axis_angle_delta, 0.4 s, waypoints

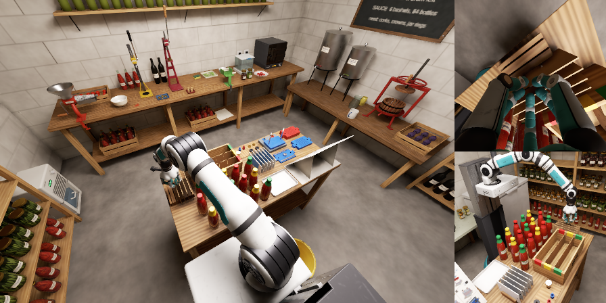R 686 168 132, 0 0 -100, -3 -100 0, 20, tips 0 -19 147, 18 -6 147, 11 14 147, -11 15 147, -18 -6 147. Base. Camera 15 150 1010, 61 -33 -72, -47 -88 0

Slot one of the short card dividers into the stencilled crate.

position: 0.0 0.0 -2.4; gripper: 2.1; thumb: 0.0 0.0 0.0; index: 0.0 0.0 0.0; middle: 0.0 0.0 0.0; ring: 0.0 0.0 0.0; little: 0.0 0.0 0.0
base: 0.0 0.0 0.0
